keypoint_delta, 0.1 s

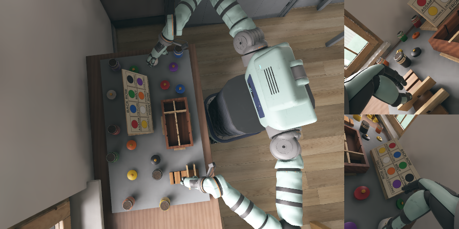R -65 937 397, 0 100 0, -81 0 -58, 81, tips 13 -10 103, 18 89 104, 3 90 105. L 76 1013 -161, 0 100 0, 99 0 13, 17, tips 13 -24 104, 17 -54 106, 4 -54 106. Base. Camera 1105, 0 99 14, 100 0 0

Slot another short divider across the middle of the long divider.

R500500500 L500501501504501500495501500i500500500m500500500 B500500500
